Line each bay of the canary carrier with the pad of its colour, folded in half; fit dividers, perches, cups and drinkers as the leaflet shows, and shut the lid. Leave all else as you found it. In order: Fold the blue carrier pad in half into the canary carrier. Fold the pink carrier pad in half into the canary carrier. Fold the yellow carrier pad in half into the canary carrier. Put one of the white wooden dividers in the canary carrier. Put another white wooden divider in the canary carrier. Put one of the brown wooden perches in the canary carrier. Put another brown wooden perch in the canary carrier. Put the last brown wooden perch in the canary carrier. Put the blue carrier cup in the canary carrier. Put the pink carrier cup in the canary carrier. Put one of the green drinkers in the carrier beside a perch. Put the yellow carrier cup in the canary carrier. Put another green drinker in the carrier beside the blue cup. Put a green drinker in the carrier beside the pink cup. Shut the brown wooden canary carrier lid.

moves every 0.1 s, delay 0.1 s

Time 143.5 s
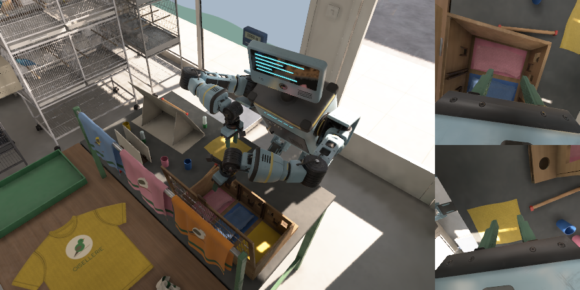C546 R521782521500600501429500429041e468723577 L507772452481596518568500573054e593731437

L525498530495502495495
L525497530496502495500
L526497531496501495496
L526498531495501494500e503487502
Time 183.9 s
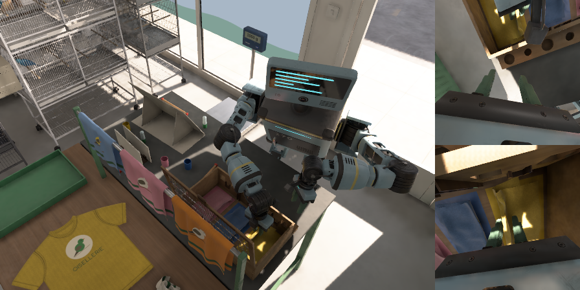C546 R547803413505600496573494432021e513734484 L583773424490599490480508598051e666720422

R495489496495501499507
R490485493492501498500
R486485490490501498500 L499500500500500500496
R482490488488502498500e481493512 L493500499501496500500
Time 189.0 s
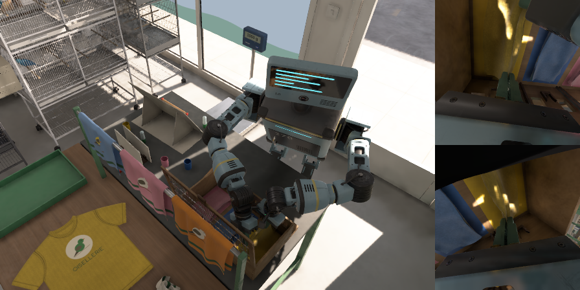C546 R533798395510589455563460433002e500734491 L554798417494600506432491573002e634734422

R504482497502498500500e507490497 L503482499501499501500e505488501
R504482497502498500500 L503482499501498500500
R505482497501498500500 L503482500501497500500
R504482497501497500500 L502481500501497501500
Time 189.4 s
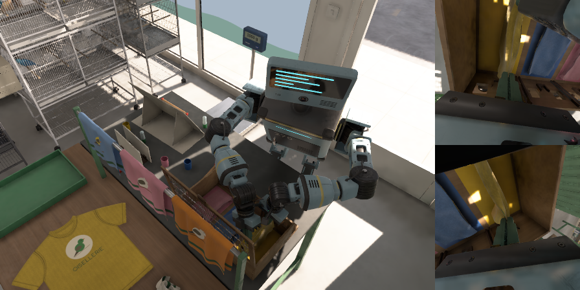C546 R535789394511590458565462434002e503731490 L555789417493599508431489571002e636729422

R504483498501497500500 L502483500501498501500
R504486498501498500500 L502486500
R502491499501499501500 L502490500501499500500
R501496499
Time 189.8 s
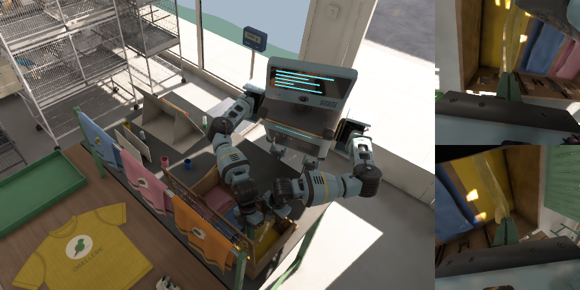C546 R537782393512591460567463436002e506729489 L556782417491599508429488569002e638726422

R500498499500500500500
L500500500
hold
hold
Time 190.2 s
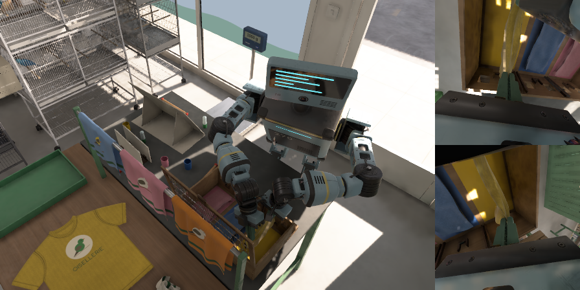C546 R537782393512591460567463436002e507728488 L556781417491599509428487569002e638726422

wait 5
R501501499499500499500 L501500499499500499500
R502501497498500498500 L503501497498500498500
R504500496497500498500 L504501496497500497500
R505500494495501497500 L506501495496500496500
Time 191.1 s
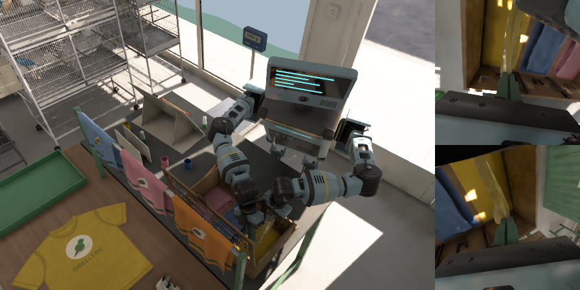C546 R537782392514590459567461437002e506729489 L557781416493599507428490569002e638726423

R506501493494501496500 L507500494496500496500
R507501493494500495500 L507500493495500495500
R507501493494500495500 L507501493495500494500
R507501493494501496500e498502500 L507502493495500494500
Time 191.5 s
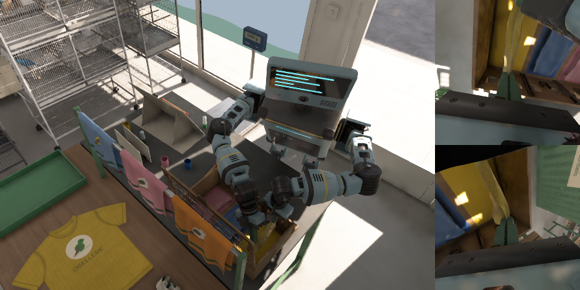C546 R540782390519586452564452439002e505731489 L560782413499600501428499569002e637724423

R507502493494501496500e498502500 L508503493494500494500
R507503493495500495500e498504501 L508503493494500494500
R506504493495500495500e497507500 L508504493494500493500e494493504
R506502492494501496500e498507500 L506502493494500494500e494492504
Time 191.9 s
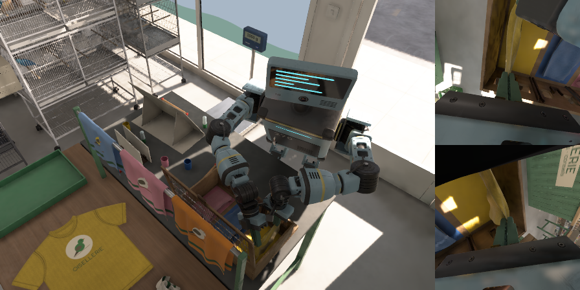C546 R544783387524580445560443443002e504732489 L563783410508599492428511569002e635723424

R506503494494501496500 L506503494494500494500
R506502494495501496500 L507502494495500494500
R504502495497501497500 L505501496496500496500
R503501496498500498500 L503501497497500497500
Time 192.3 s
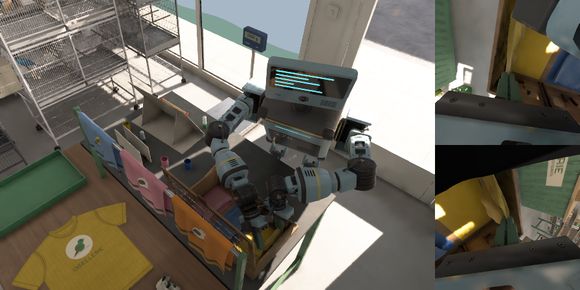C546 R546784384528574439555435447002e503736489 L566784407517597484430523567002e633721425

hold
R500501499499500500500
R500500500
hold
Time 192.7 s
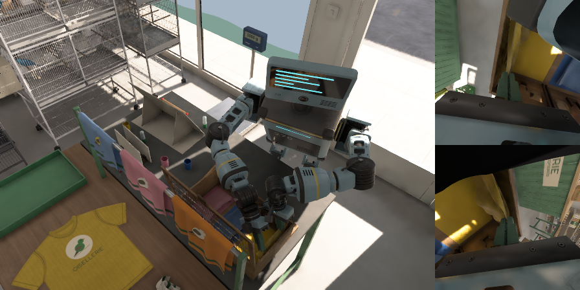C546 R547785383530572437554433449002e503737489 L567784406519596481431527567002e632720426

hold
hold
hold
hold
